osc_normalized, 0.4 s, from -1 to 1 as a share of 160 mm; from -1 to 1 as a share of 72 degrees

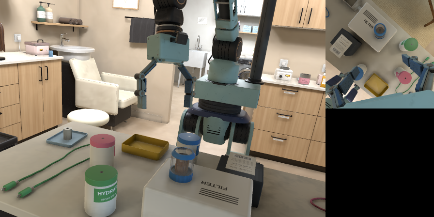R 597 -61 1079, 18 13 -98, 83 -56 7, 138. Base. Camera 1230 146 1275, -91 -31 -28, -35 93 9

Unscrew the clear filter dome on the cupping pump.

[0.432, 0.332, -0.097, -0.081, 0.102, 0.070, -1.00, 0.000, 0.000, 0.000]
